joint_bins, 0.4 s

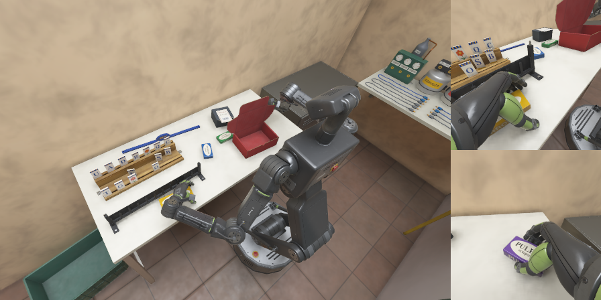R joints 96 -10 146 83 -27 -53 -90, 632 -258 21, 36 49 -80, 90 -40 17, 56, tips 15 11 124, 21 84 125, 4 80 125, -12 81 122, -28 80 109. L joints -17 38 47 87 93 -95 -41, 286 465 22, -5 -53 -84, -93 33 -15, 82, tips 14 4 123, 21 -93 126, 4 -93 125, -12 -94 122, -28 -95 107. Torso joints 454. Base. Camera -223 704 1087, 48 -40 -78, -56 -82 8

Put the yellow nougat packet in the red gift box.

129 128 128 129 128 127 128 104 130 136 127 128 122 128 128 129 128 128 128 128 128 131 128 134 142 130 97 132 120 111 218 128 126 129 128 128 128 128 128 128 128 128 128 128 128 128 128 128 128 128
